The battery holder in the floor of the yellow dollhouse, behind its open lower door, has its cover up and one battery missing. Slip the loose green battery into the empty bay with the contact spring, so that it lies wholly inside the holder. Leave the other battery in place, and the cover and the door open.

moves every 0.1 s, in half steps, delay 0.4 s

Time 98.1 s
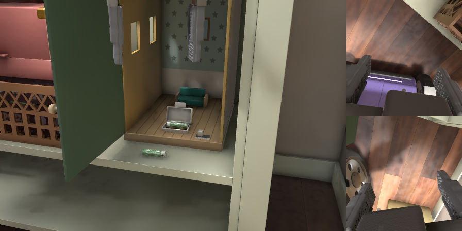C522 R495529366500600500598500520094e478397358 L365532410500600500598500520094e352408376

hold
R499504502
R498512509504502499492
R497524520508508500500
R496538528511512501491
R495552541515514500500
R493566554521516500490
R495572560523520500500
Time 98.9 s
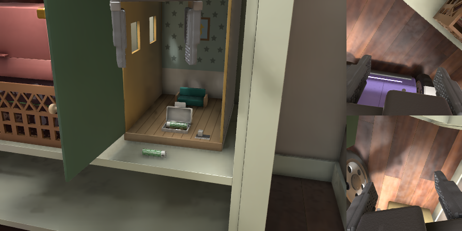C522 R494532368500600503598499518086e480400357 L365532410500600500598500520094e352408377

R495574560523522500500
R491576561525520499500
R491576561525520499500
R493574561525520499500
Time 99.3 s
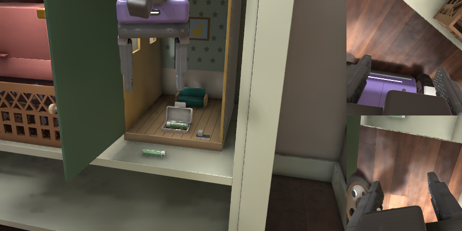C522 R493546379501599517600498505067e486415354 L365532410500600500598500520094e352408377

R492574559525520499497
R494566552518516499500
R498554542510510499500
R499538532
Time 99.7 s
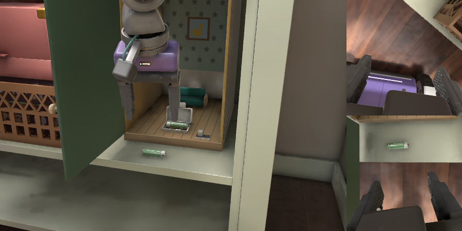C522 R491560391504595531600499491067e490431349 L365532410500600500598500520094e352408377

R500522521
R501512510
hold
hold
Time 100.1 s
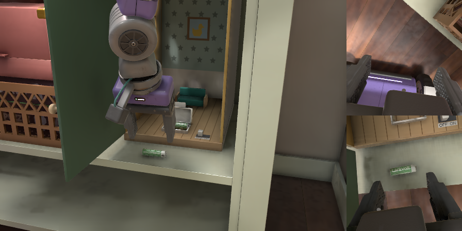C522 R490575402508591541598500480064e487453347 L365532410500600500598500520094e352408376

R501500502
R501504504
R502512506
R503520512
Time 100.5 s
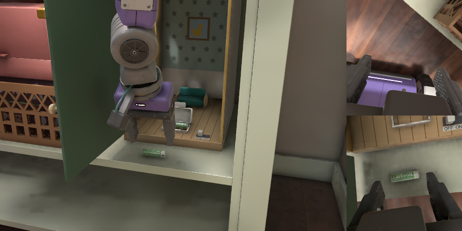C522 R490576404508591541598500480064e486455348 L365532410500600500598500520094e352408376

R505526515
R502526514
R503522512
R503518510
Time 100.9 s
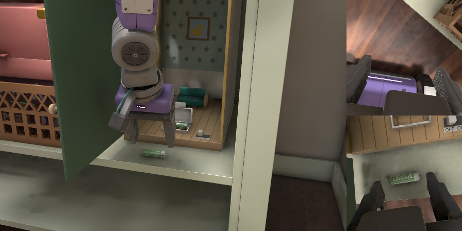C522 R491579405508591541598500480064e484457350 L365532410500600500598500520094e352408376

R500514506
R501506504
hold
R500500500
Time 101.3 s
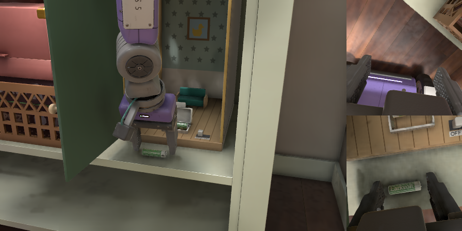C522 R491584408508591541598500480064e481463352 L365532410500600500598500520094e352408376

R500500500500500500479
hold
hold
hold
hold
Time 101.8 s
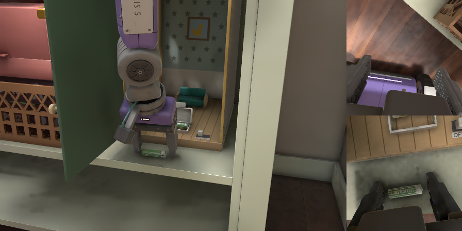C522 R491585408508591541598500481064e480464353 L365532410500600500598500520094e352408377

hold
hold
R500500500500500500490
hold
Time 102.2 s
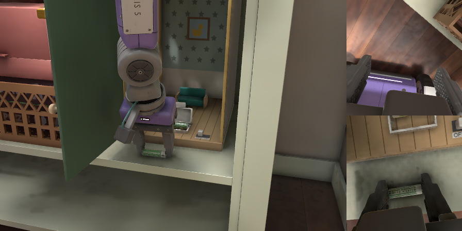C522 R491585408508591541598500481050e480464353 L365532410500600500598500520094e352408376

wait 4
R501490502
R503476503
R505456511
R511442522
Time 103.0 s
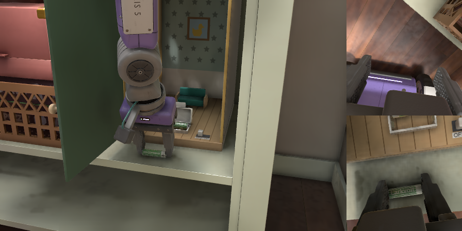C522 R491585408508591541598500481049e480464353 L365532410500600500598500520094e352408376

R523450543500502500500
R533466561500504500500
R536482566500504500500
R533490563500504500500
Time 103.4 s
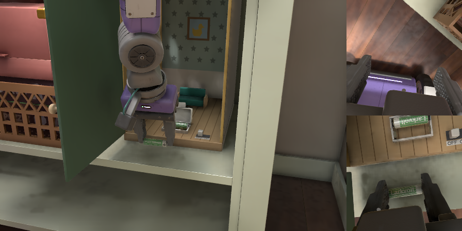C522 R493576411508591541598500480049e483455355 L365532410500600500598500520094e352408376

R524496547
R515498529
R506500513
R501500504
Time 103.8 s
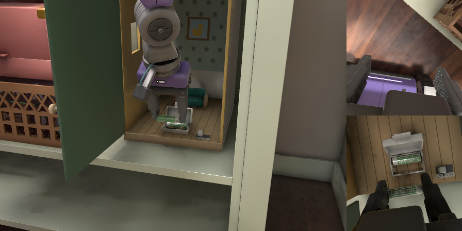C522 R500571425509591541597500478049e476454366 L365532410500600500598500520094e352408376

hold
hold
R502510501
R502520501
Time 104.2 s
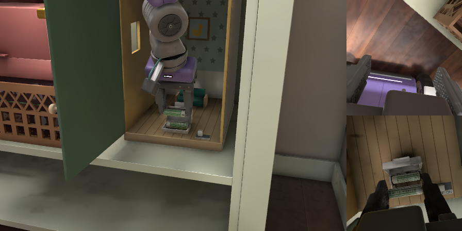C522 R502571429510591541597500477049e473456369 L365532410500600500598500520094e352408377

R501526502
R501524504
R501520502
R500514500500500500510
R500508500500500500508
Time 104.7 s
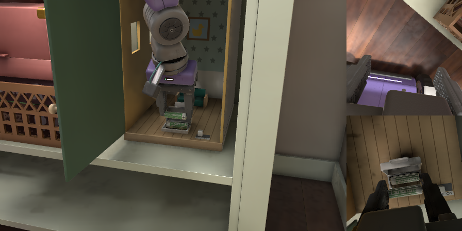C522 R502573429509591541597500477049e471461369 L365532410500600500598500520094e352408376

hold
hold
hold
hold
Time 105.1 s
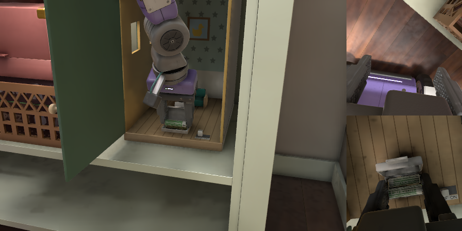C522 R502577429509591541597500477049e468466368 L365532410500600500598500520094e352408376

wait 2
R499486502
R499474502500500500471
R501478502
hold
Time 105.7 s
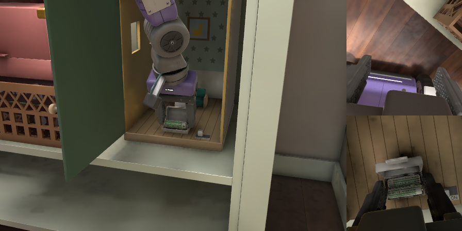C522 R502577430509591541597500477057e468466368 L365532410500600500598500520094e352408377

hold
hold
hold
R500502500
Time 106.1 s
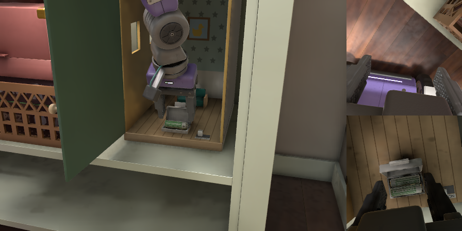C522 R502574430509591541597500477049e471460369 L365532410500600500598500520094e352408376

R500506500
R500510500
R500512500
R498512499
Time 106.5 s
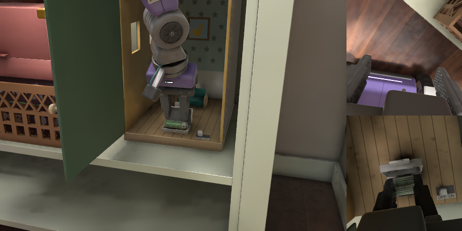C522 R502574430509591541597500477028e471460369 L365532410500600500598500520094e352408376

R494516495
R494520493
R489524493
R487526491
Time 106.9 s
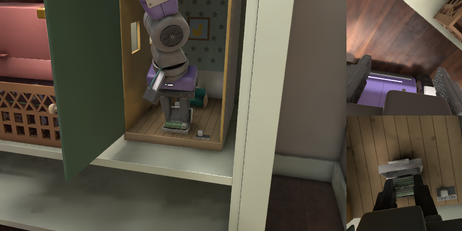C522 R502575430510591541597500477028e469463369 L365532410500600500598500520094e352408376

R485528492
R485528492
R485526492499500502500
hold
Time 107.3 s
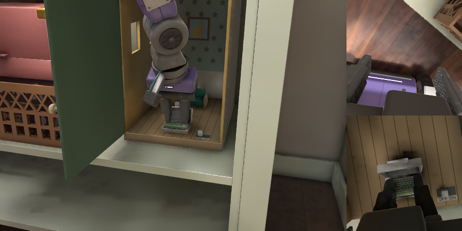C522 R502577430510590542597499477028e469465368 L365532410500600500598500520094e352408377

hold
R488518495
R491510497497500503503
R495490497
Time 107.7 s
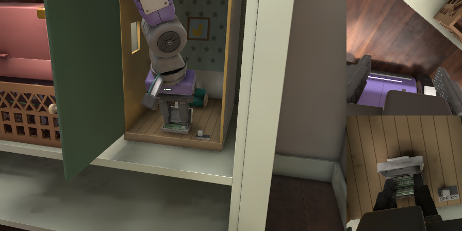C522 R502577430511590542597499477028e469465368 L365532410500600500598500520094e352408377

R498470494499500502519
R502450479
R493446454500500500532
R485454434
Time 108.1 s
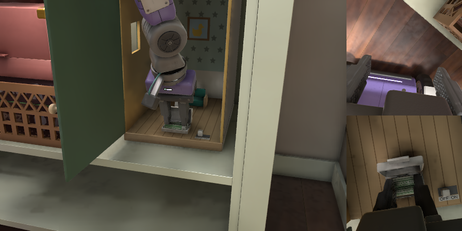C522 R501577429510591541597500477028e470463368 L365532410500600500598500520094e352408376

R478466419500500500520
R476472413e550458421
R478474417500500500513e540466424
R481478428e529476435
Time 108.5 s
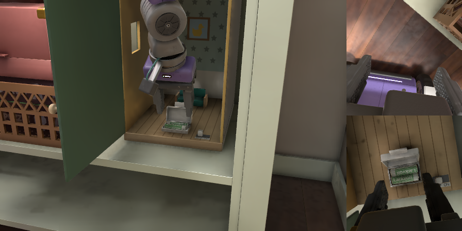C522 R500567422510590541597500477064e481447362 L365532410500600500598500520094e352408376

R484482444501498502503e521482444
R489490462
R495494476
R497498488
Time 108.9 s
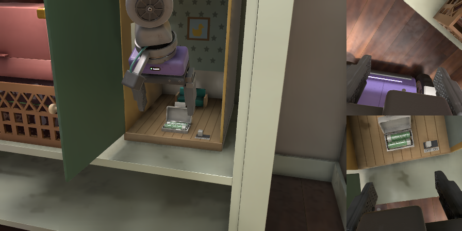C522 R496560404511590541597499477091e490439346 L365532410500600500598500520094e352408377

R499500496
hold
hold
hold
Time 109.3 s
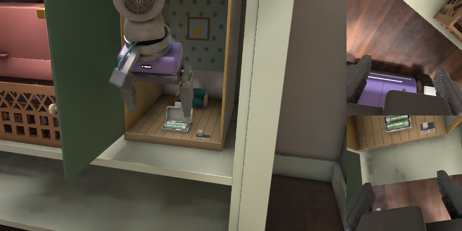C522 R494558396510590542597500477094e492437340 L365532410500600500598500520094e352408376

hold
hold
hold
hold
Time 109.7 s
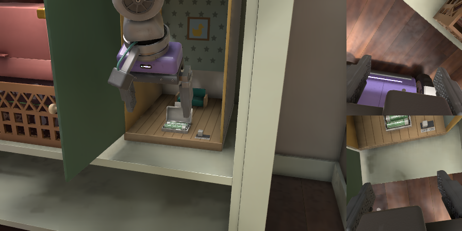C522 R494558396510590542597500477094e492437340 L365532410500600500598500520094e352408376

hold
hold
hold
hold
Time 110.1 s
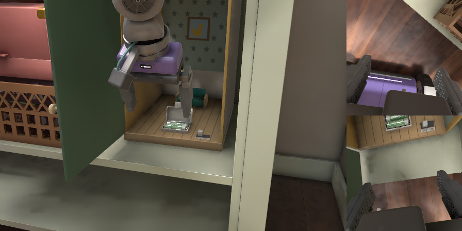C522 R494558396510590542597500477094e492437340 L365532410500600500598500520094e352408376

done
